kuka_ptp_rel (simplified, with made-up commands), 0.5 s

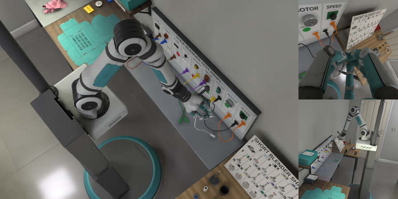R joints 28 32 134 47 -38 94, 457 -339 376, 32 -68 -66, -95 -22 -23, 6, tips 0 -10 140, 7 -3 139, 6 7 140, -3 13 142, -12 -9 142. Torso joints 956. Base. Camera -69 -649 1692, 25 38 -89, 75 -66 -7

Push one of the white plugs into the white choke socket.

PTP_REL {A1 4.69, A2 -13.31, A3 3.30, A4 -25.61, A5 12.50, A6 3.24}
GRIP(0.0)
